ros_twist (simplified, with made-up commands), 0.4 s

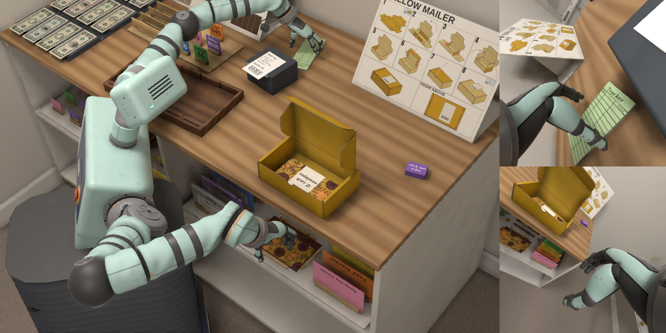R 430 -352 971, -1 0 -100, 91 41 -1, 56, tips 13 5 104, 18 74 105, 3 73 105. L 687 508 840, 9 14 -99, -82 57 1, 81, tips 13 8 104, 18 -84 106, 4 -88 105. Base. Camera 322 -1284 2230, 6 69 -72, 98 -16 -8

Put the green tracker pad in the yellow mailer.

right_twist: {linear: {x: 0.000, y: 0.000, z: 0.000}, angular: {x: 0.00, y: 0.00, z: 0.00}}
right_gripper: {position: 0.057}
right_thumb: {thumb_x: 0.000, thumb_y: 0.000, thumb_z: 0.000}
right_index: {index_x: 0.000, index_y: 0.000, index_z: 0.000}
right_middle: {middle_x: 0.000, middle_y: 0.000, middle_z: 0.000}
left_twist: {linear: {x: 0.005, y: 0.003, z: -0.063}, angular: {x: 0.00, y: 0.00, z: 0.00}}
left_gripper: {position: 0.081}
left_thumb: {thumb_x: 0.000, thumb_y: 0.000, thumb_z: 0.000}
left_index: {index_x: 0.000, index_y: 0.000, index_z: 0.000}
left_middle: {middle_x: 0.000, middle_y: 0.000, middle_z: 0.000}
cmd_vel: {linear: {x: 0.000, y: 0.000}, angular: {z: 0.000}}
